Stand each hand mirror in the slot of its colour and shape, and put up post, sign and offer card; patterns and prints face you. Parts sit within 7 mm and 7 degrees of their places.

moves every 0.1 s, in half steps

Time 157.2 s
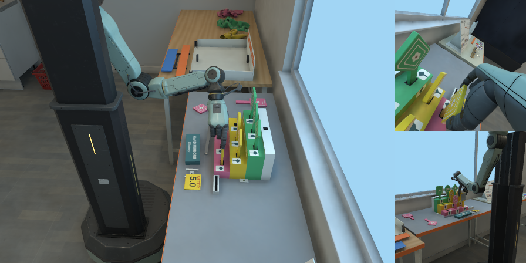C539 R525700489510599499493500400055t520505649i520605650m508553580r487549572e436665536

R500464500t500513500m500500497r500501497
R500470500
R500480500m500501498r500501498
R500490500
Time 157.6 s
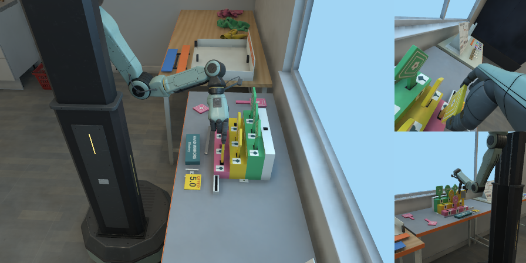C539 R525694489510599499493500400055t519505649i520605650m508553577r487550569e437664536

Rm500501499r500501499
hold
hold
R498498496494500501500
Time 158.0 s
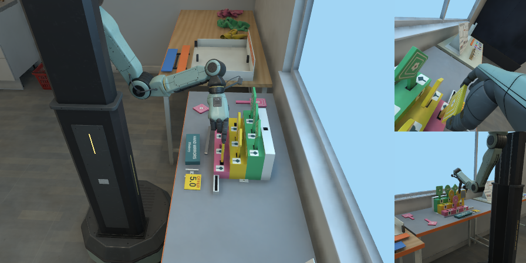C539 R526693489510599499493500400055t519505649i520605650m508554576r487551568e437664536

R498496492487500501500
R500490485479500503500
R503484479470498503500
R507480477463496502500
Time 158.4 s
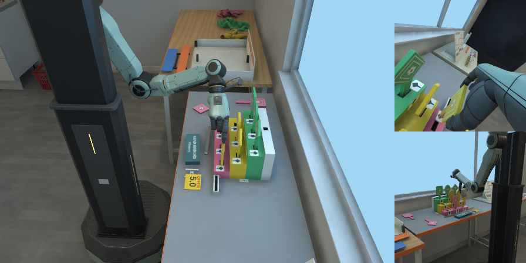C539 R526691485508598484494484401055t519505649i520605650m508554576r487551568e437665538

R509474476462494500500
R513468476463490497500
R516466477465488496500
R519464480466484494500
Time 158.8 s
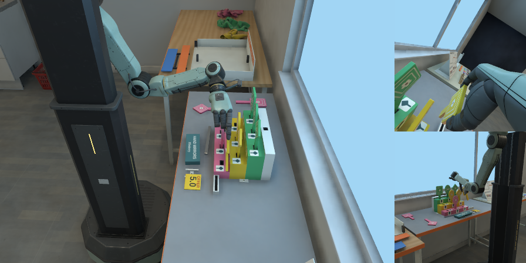C539 R529684478511590458500458409055t519505649i520604650m508554576r487551568e435666540

R525460482466482494500
R528460485470478492500
R532462488472476491500
R533462489473474490500
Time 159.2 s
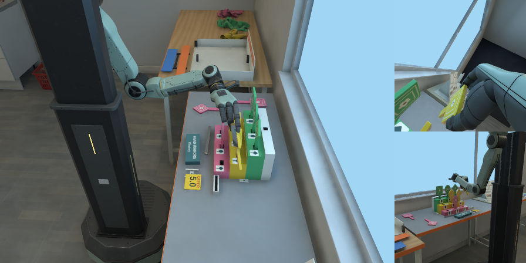C539 R536675474524577441511438423055t519505649i520604650m508554576r487551568e431668540

R532462494477470489500
R532464498481468487500
R533466500483468488500
R531468505483468488500
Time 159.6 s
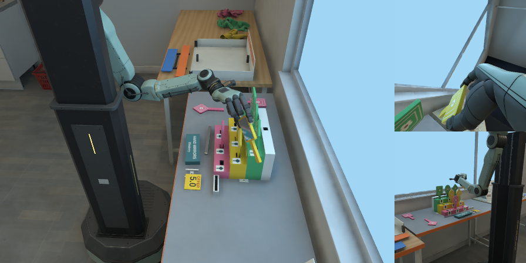C539 R544666473544565438522426437055t519505649i520604650m508554576r487551568e425670539

R528470509485466487500
R526472514490464487500
R524472518491464486500
R522474523491464486500
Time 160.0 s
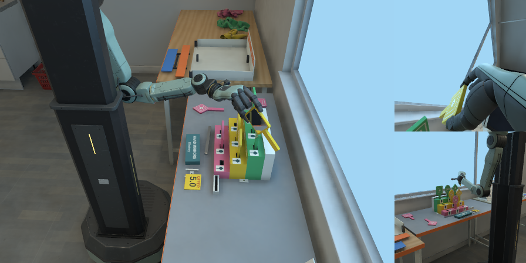C539 R551660477564555447530418451055t519505649i520604650m508554576r487551568e420671538

R519476527491464486500
R516476530493466485500
R515476533495466485500
R512480536494464483500
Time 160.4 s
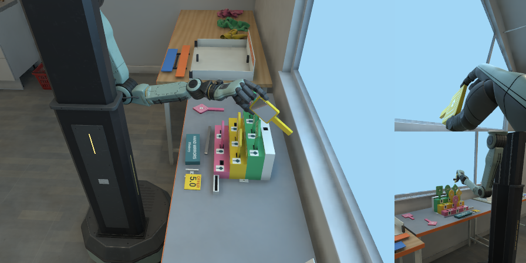C539 R556654484581545463533412465055t519505649i520604650m508554576r487551568e417672537

R509484538494464483500
R507488543495466485500
R508492547495466485500
R508498547495464485500
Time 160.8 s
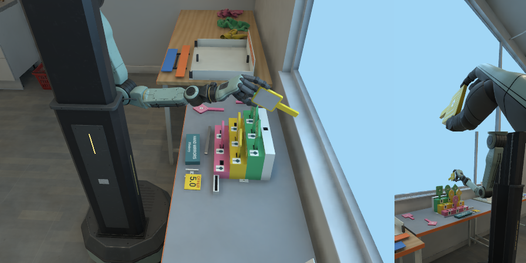C539 R559651495593534485530407477055t519504649i520604650m508554576r487551568e416672536

R507498548496466482500
R506502550495466480500
R506506550495466480500
R506508552495468480500
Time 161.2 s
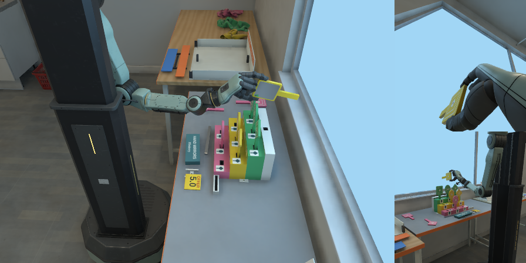C539 R560651507598520508521403488055t519504649i520604650m508554576r487551568e419671534

R506510555495468480500
R507510558495468480500
R507510563495468480500
R504506566492466482500
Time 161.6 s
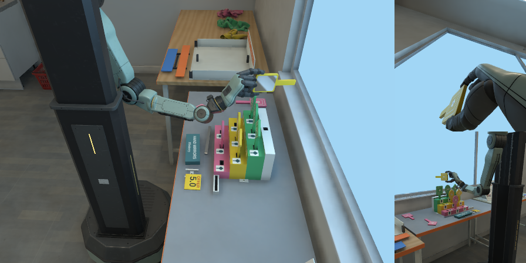C539 R561652521595505531507400495055t519504649i520604650m508554576r487551568e427668531

R504504571488466484500
R503502573487466486500
R501500574484466490500
R497500574481466493500
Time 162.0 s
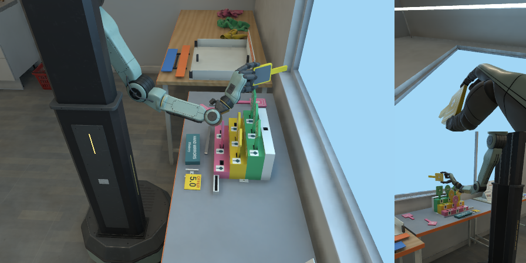C539 R561653538585499553496400505055t519504649i520604650m508554576r487551568e438663529

R493500571480466496500
R491500566479468497500
R491502561477468498500
R489506558476468500500
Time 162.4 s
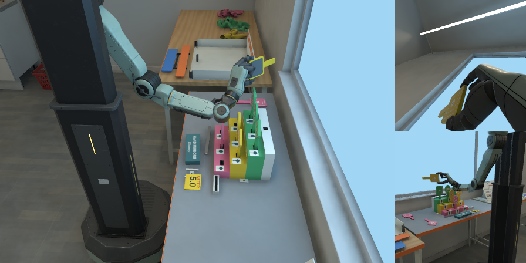C539 R558654554570506571490402519055t519504649i520604650m508554576r487551568e446659528

R488508554475470503500
R487510548474472505500
R486512542474472505500
R486516535472474506500
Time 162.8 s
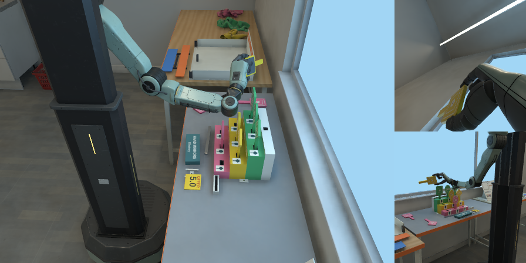C539 R555657565552523582486407535055t519504649i520604650m508554576r487551568e452654528

R485516529471476509500
R485518525470478512500
R486520517469478510500
R487522510469480510500
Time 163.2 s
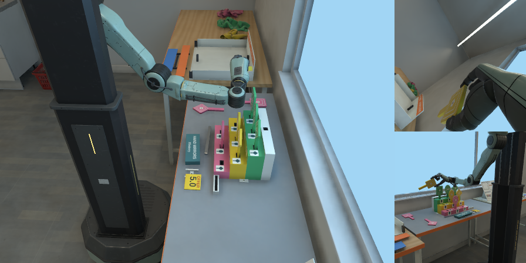C539 R551663570535545582485416553055t519504649i520604650m508554576r487551568e457650528

R489520505468484512500
R491522500467486515500
R491520495466488513500
R493520490466490513500
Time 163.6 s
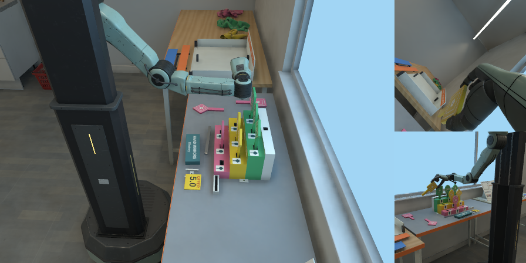C539 R548669570521567571486430570055t519504649i520604650m508554576r487551568e461646528

R495520485466492516500
R496518478466496516500
R497514475468498512500
R498508486479498507500
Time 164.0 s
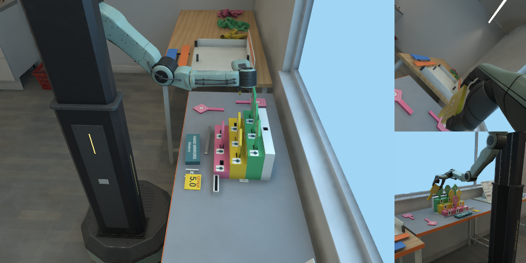C539 R547674565510585552490449585055t519504649i520604650m508554576r487551568e465643528

R498502496
hold
hold
R500504485485502507500
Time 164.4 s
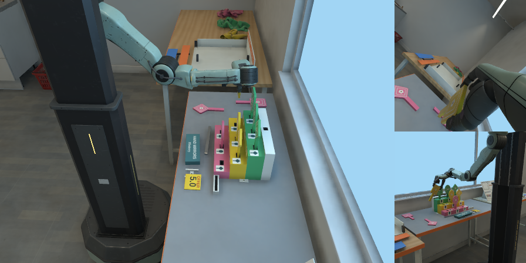C539 R546674564509587549490452587055t519504649i520604650m508554576r487551568e466642528

R501510469471502513500
R503510463466504513500
R502508462465506514500
R501506460465508514500
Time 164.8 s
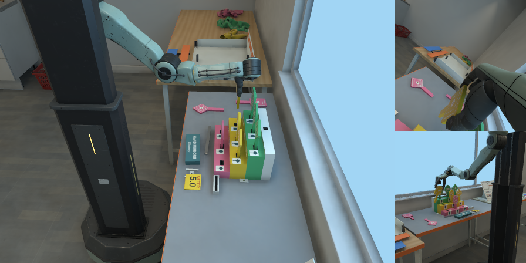C539 R546677555500596527497473596055t519504649i520604650m508554576r487551568e469639528

R502504457466508513500
R501508460470508512500
R501510464474508510500
R501512473481506507500
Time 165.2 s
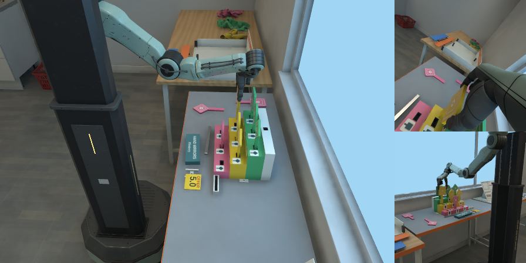C539 R546679546492600505505496600055t519504649i520604650m508554576r487551568e471636529

R500514485490502502500
R497510495496500502500
R497502499498500501500
R500498500
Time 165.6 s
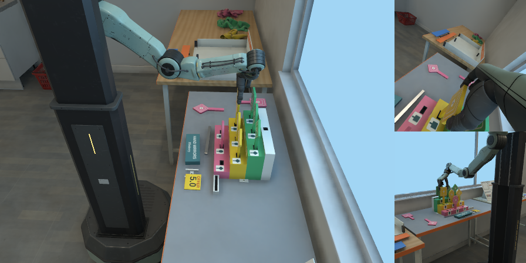C539 R546681543490600500506501600055t519505649i520604650m508554576r487551568e471636529

hold
hold
R499500503
R499500503502502499500
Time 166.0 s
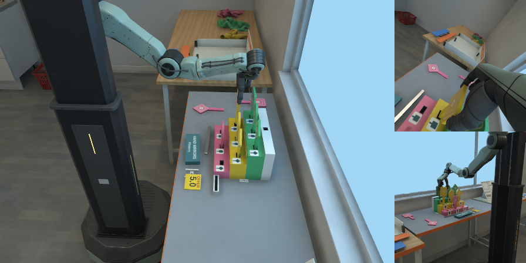C539 R546681543490600500506501600055t519504649i520604650m508554576r487551568e471636529

R499506503
R500514500
R500518500
R500518500
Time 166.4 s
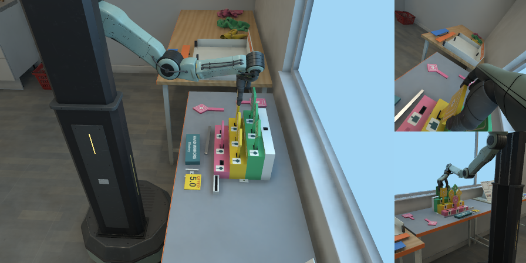C539 R546684544491600501507500600055t519505649i520604650m508554576r487551568e471637529

R500512500
R500504500499500498500
hold
hold
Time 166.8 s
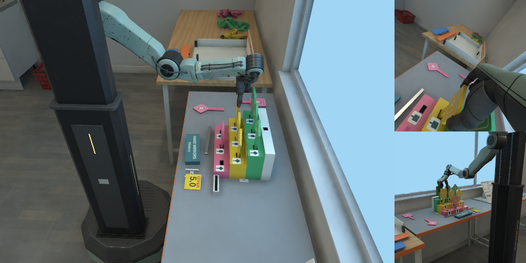C539 R546686544491600500507500600055t519505649i520604650m508554576r487551568e470637529

R498510501
R497524499t501510500i500490500
R497530499t500503500i500497500
R500528500t500499500i500501500
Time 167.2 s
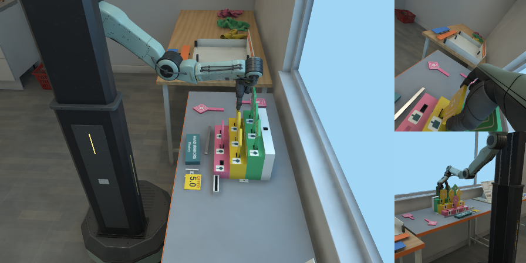C539 R546690544491600500507500600056t519504649i519604650m508554576r487551568e470638529

R500516500
Rt500501500i500499500
R500494500t500501500i500499500
R500490500t500499500i500502500
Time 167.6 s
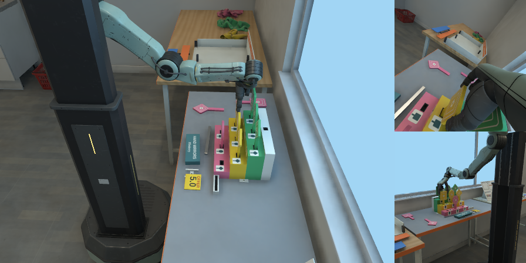C539 R546692544491600500507500600058t519503649i519606650m508554576r487551568e470638529

R500486500t500494500i500507500m500499502r500499502
R498486501t500491500i500511500m500499507r500498506
R498490501t500494500i500508500m500498509r500499506
Rt500499500i500503500m500499509r500499507
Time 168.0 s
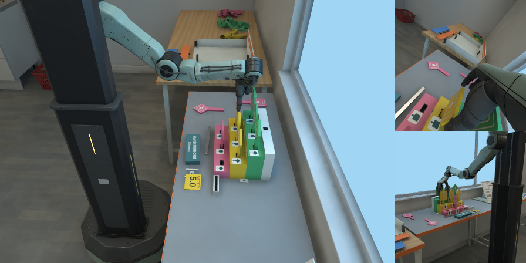C539 R546689544491600500507500600070t519495649i519616650m508552582r487550573e470638529

R500500500t500502500i500499500m500500507r500499506
Rr500499505
hold
hold
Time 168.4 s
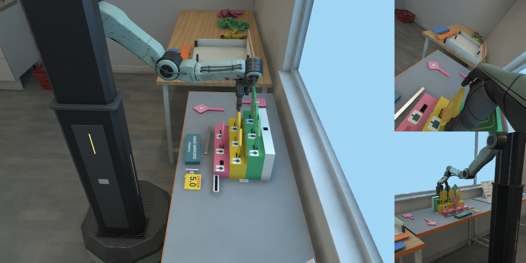C539 R546689544491600500507500600068t519497649i519615650m508552589r487549579e470638529

Rm500500501r500500501
hold
hold
hold
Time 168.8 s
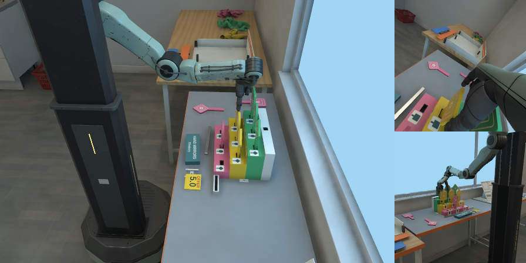C539 R546689544491600500507500600068t519497649i519615650m508552590r487549580e470638529

hold
hold
hold
R492494502t500502500i500499500
R480488509t500505500i500495500
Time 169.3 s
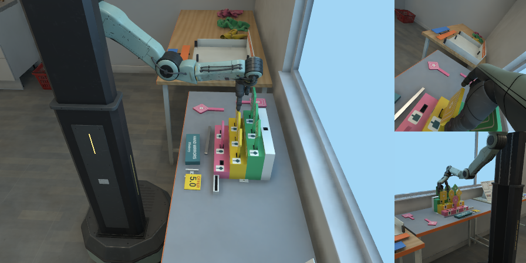C539 R546689544491600500507500600067t519497649i519615650m508552590r487549580e469638529

R461488531501498497500t500509500i500492500
R448490555503496497500t500510500i500490500
R447494575503494497500t500510499i500490497
R452496591505492496500t500510493i500489492
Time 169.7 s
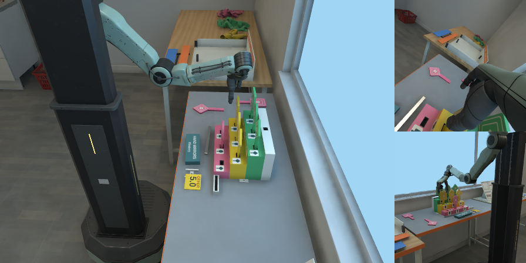C539 R536686555494600502505499600051t519508648i519603650m508552590r487549580e460649535

R457500597505488496500t501512485i501490486
R460504600504488498500t502510483i502491484
R460506600504488500500i503491488
R459506598504486500500t501505493i501496494
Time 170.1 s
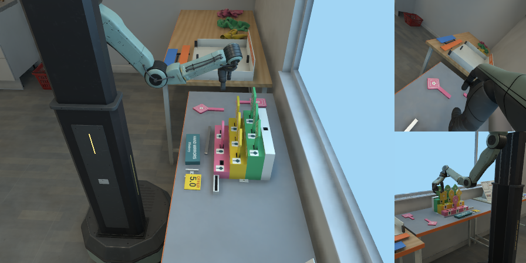C539 R527687577497600504496496600030t521521632i522589632m508552590r487549580e453655545

R459506596502484499500t501507497i501497498
R456508595501484502500t501504498i501496500
R453510594501484502500i500496500
R451512593501482502500
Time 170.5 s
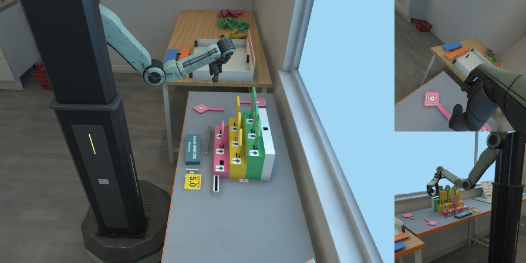C539 R517689598496600503483496599022t522527628i523585630m508552590r487549580e449658554

R451512593501482502500
R451512593499482503500t500502500i500498500m500500499r500500499
R448512592499482503500t500501500i500501500m499500500r500499500
R447512591500482500500t500501500i500499500r500499500
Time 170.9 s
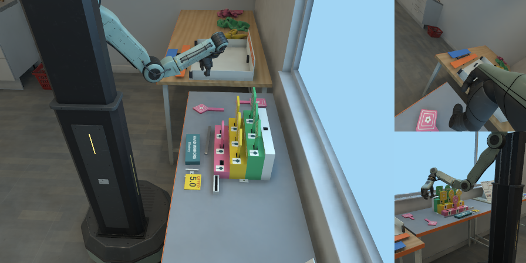C539 R506692619494600501470497595020t522528628i523583630m508552589r487548579e445658563

R447514591500482500500t500501500i500501500r500500501
R447514591501482502500
R445512591501484502500
R447512591500486500500m501500500
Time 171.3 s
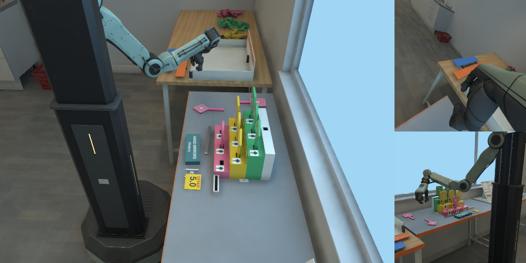C539 R494695639493600499457498590020t522529628i523584630m507552590r487548580e443657573

R447512591502486499500
R447512591504486500500
R447512591504486500500
R445510591504486498500
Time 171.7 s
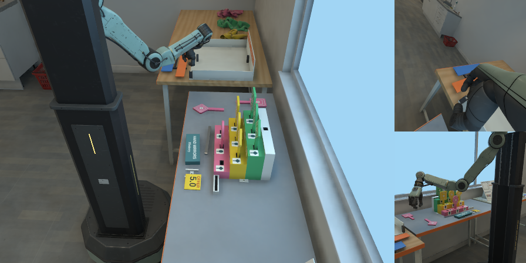C539 R482698660494600499447497585020t522529628i523584630m508552590r487548580e440655584

R445508591504488498500
R445510590504488498500
R445508590505488497500
R444508588505490497500
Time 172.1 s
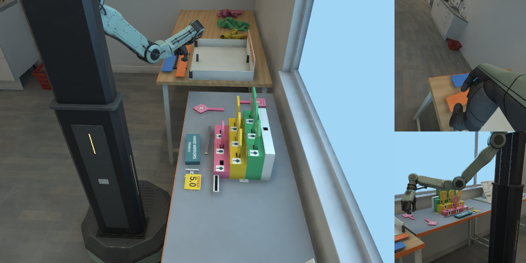C539 R470700680495600500439497579020t522529628i523584630m508552590r487548580e438650595

R448506579505490497500
R455506569505492496500
R466504551503494497500
R477502531502496499500
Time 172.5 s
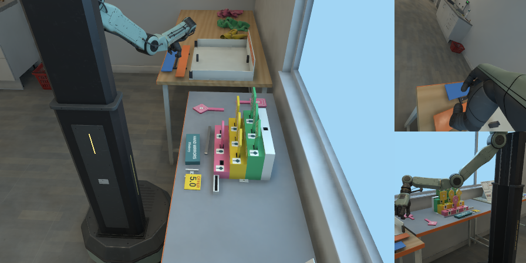C539 R459702695497600502434497575020t522529628i523584630m508552590r487548580e435644605

R491498513
R499500503502500499500
R502500499
hold
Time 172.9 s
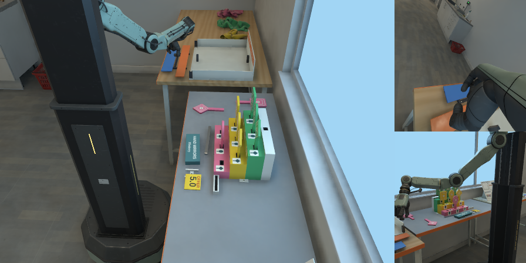C539 R458701697498600503433496574020t522529628i523584630m508552590r487548580e435643606

hold
B501500497
B503500490
R500500500 B505500481
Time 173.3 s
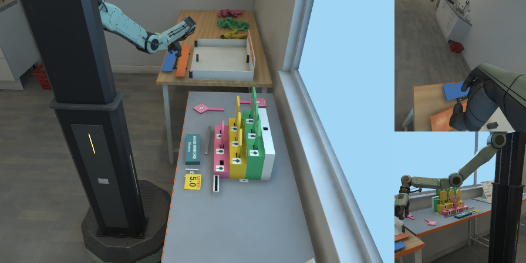C539 R461701696498600503434496575020t522529628i523584630m508552590r487548580e436643606

B508500473
R503500501 B510500466
B512500459
R502500499 B514499452
